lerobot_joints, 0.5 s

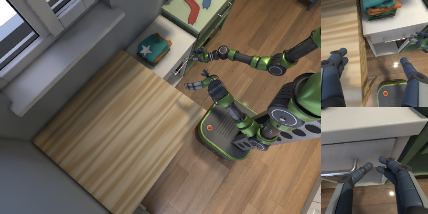R joints -4 -1 71 75 -37 21, 604 -127 630, 84 -1 -55, -1 -100 1, 10, tips 0 -13 145, 12 18 150, -12 11 147. L joints -2 -21 138 37 -87 70, 439 145 861, 67 0 -74, -20 -96 -18, 122, tips 0 70 145, 12 -69 146, -12 -69 146. Torso joints 541. Base. Camera 331 668 1918, 15 -24 -96, -79 -61 3
{"right_j1.pos": -4.4, "right_j2.pos": -1.5, "right_j3.pos": 71.2, "right_j4.pos": 75.0, "right_j5.pos": -37.1, "right_j6.pos": 21.4, "right_grip.pos": 8, "right_thumb_x.pos": 0.0, "right_thumb_y.pos": -12.6, "right_thumb_z.pos": 145.1, "right_index_x.pos": 11.5, "right_index_y.pos": 18.2, "right_index_z.pos": 149.7, "right_middle_x.pos": -11.5, "right_middle_y.pos": 11.4, "right_middle_z.pos": 146.7, "left_j1.pos": -2.1, "left_j2.pos": -21.1, "left_j3.pos": 138.1, "left_j4.pos": 37.1, "left_j5.pos": -87.3, "left_j6.pos": 69.8, "left_grip.pos": 97, "left_thumb_x.pos": 0.0, "left_thumb_y.pos": 70.2, "left_thumb_z.pos": 145.3, "left_index_x.pos": 11.5, "left_index_y.pos": -69.1, "left_index_z.pos": 146.4, "left_middle_x.pos": -11.5, "left_middle_y.pos": -69.1, "left_middle_z.pos": 146.4, "t1.pos": 540.6, "forward.pos": 0.0, "left.pos": 0.0, "turn_left.pos": 0.0}

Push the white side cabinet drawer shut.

{"right_j1.pos": -4.4, "right_j2.pos": -10.0, "right_j3.pos": 85.1, "right_j4.pos": 67.5, "right_j5.pos": -40.3, "right_j6.pos": 31.1, "right_grip.pos": 44, "right_thumb_x.pos": 0.0, "right_thumb_y.pos": -40.9, "right_thumb_z.pos": 145.3, "right_index_x.pos": 11.5, "right_index_y.pos": 39.7, "right_index_z.pos": 146.4, "right_middle_x.pos": -11.5, "right_middle_y.pos": 38.9, "right_middle_z.pos": 146.8, "left_j1.pos": -2.1, "left_j2.pos": -21.1, "left_j3.pos": 138.1, "left_j4.pos": 37.1, "left_j5.pos": -87.2, "left_j6.pos": 69.8, "left_grip.pos": 97, "left_thumb_x.pos": 0.0, "left_thumb_y.pos": 70.2, "left_thumb_z.pos": 145.3, "left_index_x.pos": 11.5, "left_index_y.pos": -69.0, "left_index_z.pos": 146.5, "left_middle_x.pos": -11.5, "left_middle_y.pos": -68.6, "left_middle_z.pos": 146.5, "t1.pos": 540.7, "forward.pos": 0.0, "left.pos": 0.0, "turn_left.pos": 0.0}
